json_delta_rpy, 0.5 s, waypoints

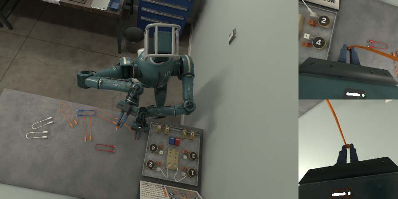R 470 -283 1282, 77 -53 -35, 57 82 0, 11. L 479 -170 948, 57 -20 -80, -32 -95 0, 11. Base. Camera 740 -279 2203, -39 17 -91, 14 98 12

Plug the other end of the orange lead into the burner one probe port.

{"right": {"position": {"x": -23.4, "y": -18.2, "z": -60.1}, "rotation": {"roll": 14.1, "pitch": 19.5, "yaw": -22.5}, "grip": 0.00}, "left": {"position": {"x": 35.6, "y": 67.6, "z": 31.6}, "rotation": {"roll": 0.4, "pitch": 0.9, "yaw": 5.0}, "grip": 0.00}, "base": {"forward": 0.1, "left": 0.1, "turn_left": 0.0}}
